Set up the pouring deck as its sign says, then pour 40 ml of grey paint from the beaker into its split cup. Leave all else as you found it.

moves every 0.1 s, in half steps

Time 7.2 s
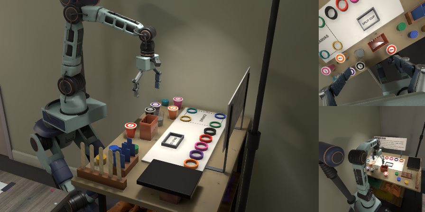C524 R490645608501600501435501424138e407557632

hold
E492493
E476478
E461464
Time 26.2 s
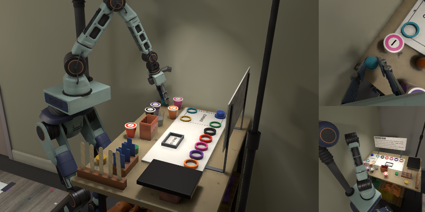C524 R514683682532593516545500411042e449544649

R503430497500504500500
R512414492500506500500
R529408481498506501500
R550424466498508501500
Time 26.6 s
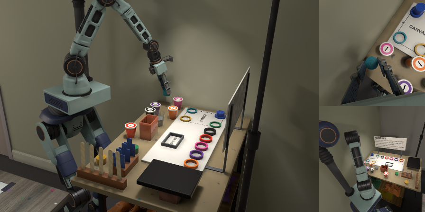C524 R517666680533593515541500409042e439538643

R571446450500508500500
R583470440500508500500
R589486435500508500500
R588502436502510499500
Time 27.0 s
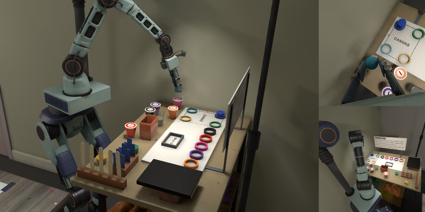C524 R533658668533594513536500407042e444540637

R588516436500510497500
R573536446499508498500
R551558464499508498500
R529568478500508497500
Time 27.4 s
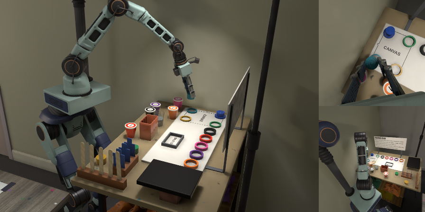C524 R549665657533594511530501404042e456548633

R511566491
R502554499
R498536501
R498520501
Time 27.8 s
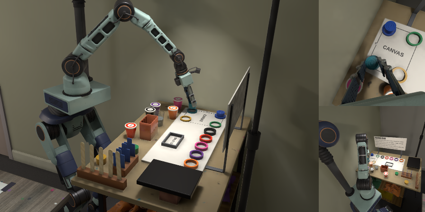C524 R551677656534593510528500404042e462554634

hold
hold
R500500500
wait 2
R500502500
R500506497
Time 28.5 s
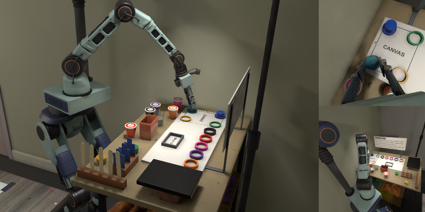C524 R551678656535593510528500404042e463554634

R500510497
R500512497
R499510498
R500510500
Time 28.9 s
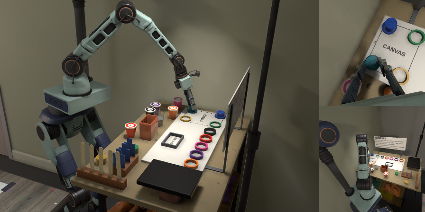C524 R551680655534593510528500404042e464555634

R500510500
R500510500
R500508500
hold
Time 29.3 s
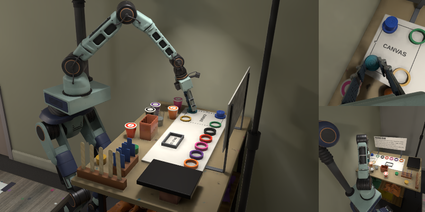C524 R551682655535593510528500404042e465556634

hold
R500502500500500500523
hold
hold
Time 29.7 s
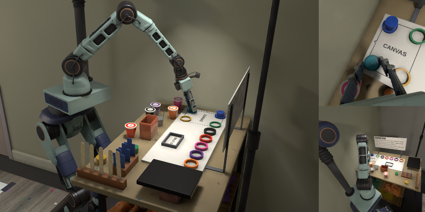C524 R551682655535593510528500404061e465556634

hold
R500498500
R500488500
R499474498
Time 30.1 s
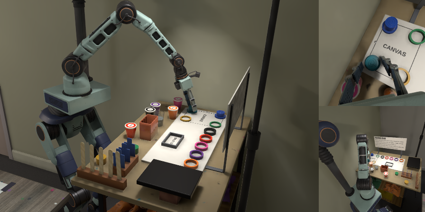C524 R551680655535593510528500404065e464556634

R495456494
R489442483
R471440459500498503500
R455448438500496503500
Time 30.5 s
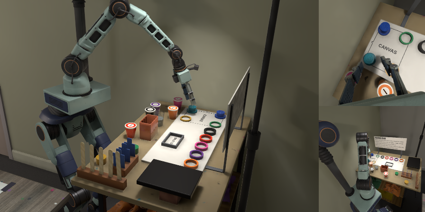C524 R546669649534594510529500404065e457549630

R445458423500494506500
R441466419498492507500
R440474417498490507500
R438478414498490507500
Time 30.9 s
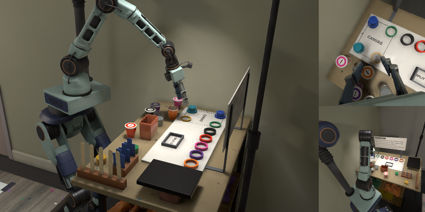C524 R533662632530595511535500406065e445542620

R436482412498490507500
R438486414498490507500
R438490414498490507500
R438490414498492507500
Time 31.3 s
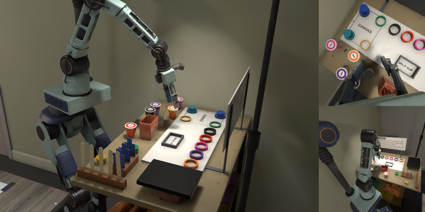C524 R520659613525596512541500409065e434538613

R438492414496492508500
R438496414496490508500
R438498414495490507500
R436500412497492505500
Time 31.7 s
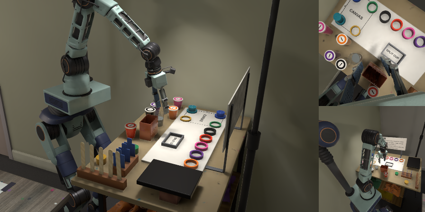C524 R506658594520597511548500412065e427536609

R438504414497492505500e483498486
R436506412496490508500
R438510414495490507500
R438514411495492507500
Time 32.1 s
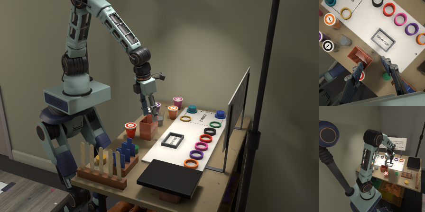C524 R492659575515598510554500416065e423536605

R439520415495492507500
R440526417495492507500
R445536423497492505500
R453544432497494503500
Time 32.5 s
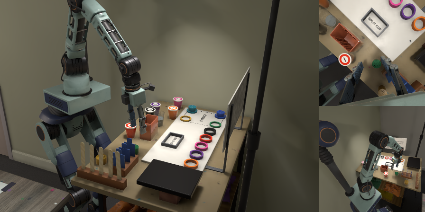C524 R480666558511599508559500419065e422539597

R467548455
R479546476
R491536489498500501500
R497526497
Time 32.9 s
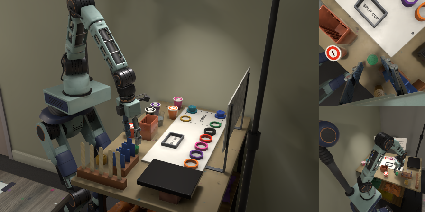C524 R476675552510599508559500419065e423543589

R500512500
hold
hold
hold
hold
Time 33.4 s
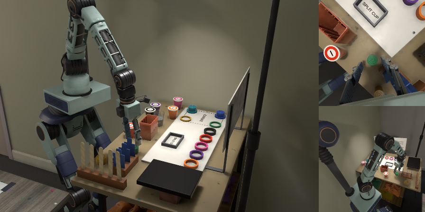C524 R476676552510599507559500419065e423544589

R503510500
R503522500
R503536500
R500540500
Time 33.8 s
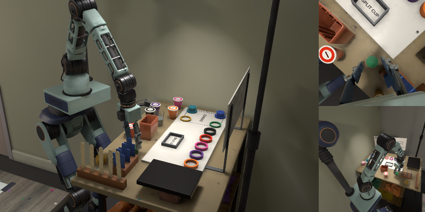C524 R477681552510599507559500419065e425546586

R500534500
R500522500
R500510500
hold
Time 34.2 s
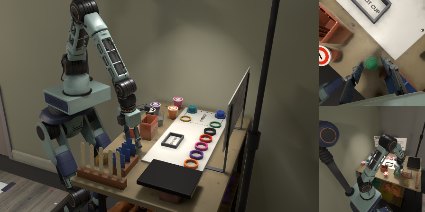C524 R477685552510599507559500419065e427549583

hold
hold
hold
R500500500500500500467
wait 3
